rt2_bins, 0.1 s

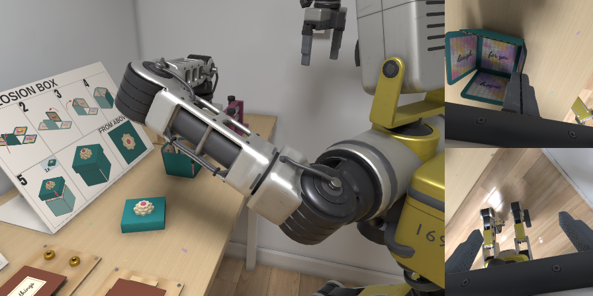R 358 -187 292, 0 0 -100, 0 -100 0, 110. L 482 124 79, 4 3 -100, -81 -58 -5, 0. Base. Camera -167 557 462, 70 -55 -45, -62 -78 0

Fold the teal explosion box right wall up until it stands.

0 128 128 128 128 128 128 0 128 128 128 128 128 128 198 128 128 128
